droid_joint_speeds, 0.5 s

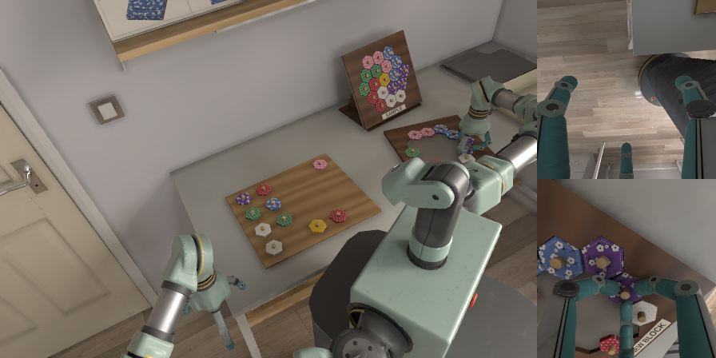R joints 78 115 -93 81 -110 91 -21, 120 -743 817, 0 0 -100, -75 66 0, 23, tips 0 -19 133, 17 10 133, -17 10 132. L joints 96 56 -75 127 -122 131 -64, 375 252 959, 0 0 -100, 0 -100 0, 142, tips 0 82 147, 71 -41 147, -71 -41 147. Torso joints 264. Base. Camera -57 435 1781, 51 -50 -70, -78 -61 -14

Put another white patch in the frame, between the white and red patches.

[-0.12, 0.05, 0.24, 0.15, -0.05, 0.15, 0.06, 0.84, 0.000, 0.000, 0.000, 0.000, 0.000, 0.000, 0.000, 0.000, 0.000, 0.00, 0.00, 0.00, 0.00, 0.00, 0.00, 0.00, 0.00, 0.000, 0.000, 0.000, 0.000, 0.000, 0.000, 0.000, 0.000, 0.000, 0.000, 0.000, 0.000, 0.000]
